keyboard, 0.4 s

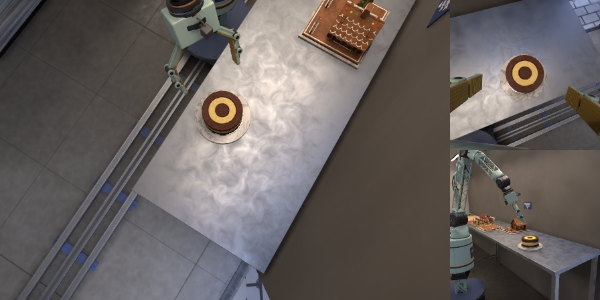R -39 860 378, 22 91 -36, -86 0 -51, 176. Base. Camera 1110, 1 99 17, 100 -1 0

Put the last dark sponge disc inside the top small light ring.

esc
